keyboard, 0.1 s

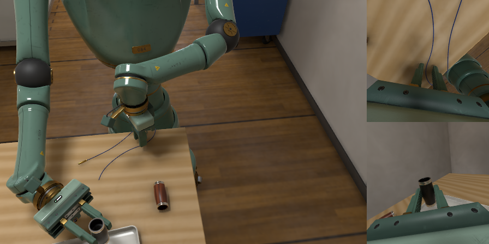R -164 610 273, 84 0 -55, -55 0 -84, 30. L -117 685 579, 1 100 -1, -54 1 84, 22. Camera 713, 1 73 68, 100 -1 0

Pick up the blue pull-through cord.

R> x4 L> d1 f2
